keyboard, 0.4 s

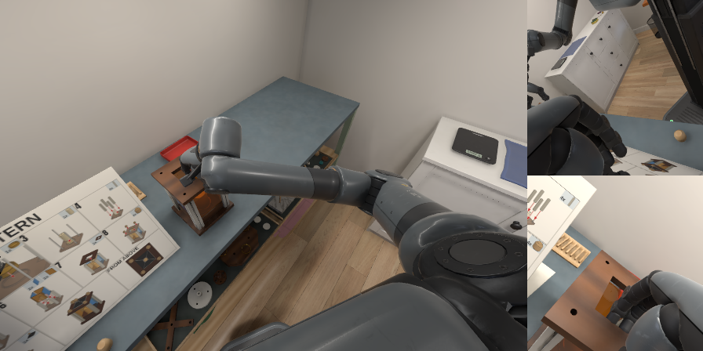R -169 443 360, -1 100 1, -75 -2 66, 34, tips 16 22 123, 26 72 124, 6 72 124, -13 42 57. L -489 396 81, 0 100 1, -98 0 -18, 15, tips 17 -31 124, 25 -63 125, 6 -62 125, -14 -63 121. Base. Camera 641, 0 76 65, 100 0 0

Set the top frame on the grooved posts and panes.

R> f4 w1 x15
